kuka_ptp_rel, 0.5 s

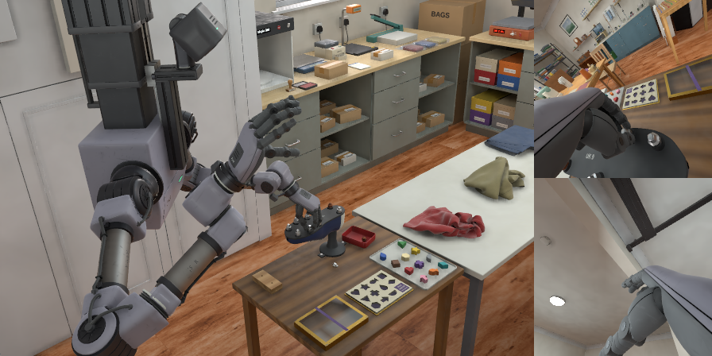R joints 14 71 139 -40 -36 125, 429 -270 830, 91 40 9, 0 -23 97, 96, tips 15 -12 123, 26 105 124, 5 106 125, -16 106 122, -40 102 103. L joints -17 36 118 33 -56 2, 418 379 190, 6 0 -100, -97 25 -5, 7, tips 20 -35 124, 21 -59 126, 5 -55 125, -12 -42 56, -28 -39 52. Torso joints 579. Base. Camera 513 -1243 1232, -13 88 -46, 99 11 -7

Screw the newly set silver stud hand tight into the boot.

R: PTP_REL {A1 0.26, A2 -0.75, A3 0.18, A4 0.86, A5 0.20, A6 -1.40}
L: PTP_REL {A1 0.50, A2 4.31, A3 -1.10, A4 10.23, A5 0.92, A6 -9.74}
L: GRIP(0.0)
L: SET_thumb({thumb_x 1.2, thumb_y -0.7, thumb_z -1.2})
L: SET_index({index_x 0.0, index_y -1.5, index_z 1.1})
L: SET_little({little_x -0.3, little_y -1.0, little_z -1.0})
